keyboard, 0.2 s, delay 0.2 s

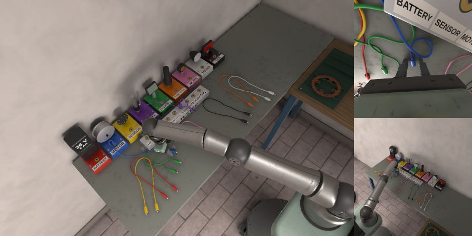R -103 1101 460, 30 95 -9, 28 0 96, 29. Camera 1117, -6 86 50, 100 7 0

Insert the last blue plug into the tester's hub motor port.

> f1
